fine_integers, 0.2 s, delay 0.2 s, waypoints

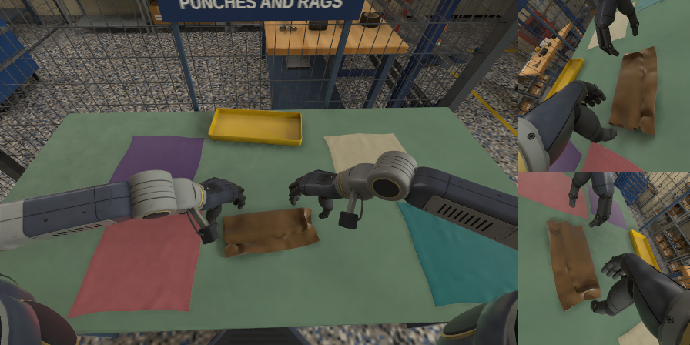R 402 -129 927, 0 1 -100, 57 82 1, 62, tips 15 8 124, 21 85 125, 4 85 126, -12 86 122, -28 88 109. L 382 79 929, 2 -1 -100, -71 70 -2, 62, tips 15 -8 124, 21 -85 125, 4 -85 125, -13 -86 121, -28 -87 109. Base. Head 0 52. Camera 108 0 1453, 61 0 -79, 0 -100 0
40209,-12865,92651,9327,29993,148,6249,1486,780,12413,2090,8544,12539,407,8515,12564,-1226,8576,12200,-2765,8820,10900,38224,7901,92870,-12043,28899,-232,6207,1499,-837,12437,2098,-8539,12517,364,-8548,12485,-1253,-8639,12126,-2802,-8740,10941,0,0,0,-11,9093

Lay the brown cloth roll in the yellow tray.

40521,-12974,92659,13112,28459,185,6236,1492,780,12414,2088,8563,12539,410,8534,12567,-1224,8596,12200,-2767,8837,10896,38422,7915,92825,-15864,26983,-113,6187,1413,-770,12388,2095,-8545,12513,366,-8554,12480,-1231,-8552,12202,-2797,-8759,10936,25,8,0,-11,9098
